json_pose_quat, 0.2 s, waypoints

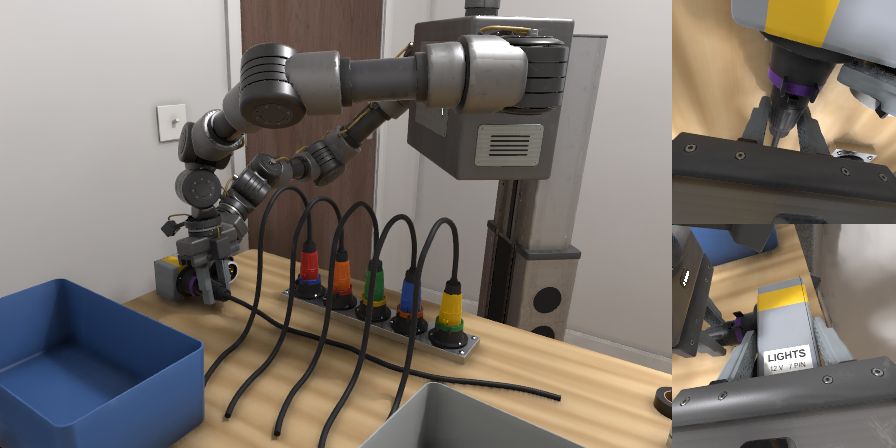R 613 -1 64, 55 63 -55, 75 -66 0, 66. L 558 96 33, -13 13 -98, -68 -73 0, 32. Base. Camera 449 1031 496, -12 -94 -33, -99 12 2
{"right": {"position": [0.613, -0.001, 0.064], "rotation": [0.198, -0.801, -0.363, -0.433], "gripper": 0.066}, "left": {"position": [0.558, 0.096, 0.033], "rotation": [0.035, -0.927, 0.364, 0.083], "gripper": 0.032}, "base": [0.000, 0.000, 0.000]}

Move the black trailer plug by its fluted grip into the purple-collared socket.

{"right": {"position": [0.602, 0.013, 0.060], "rotation": [0.225, -0.792, -0.381, -0.422], "gripper": 0.056}, "left": {"position": [0.561, 0.081, 0.038], "rotation": [0.026, -0.936, 0.343, 0.076], "gripper": 0.000}}
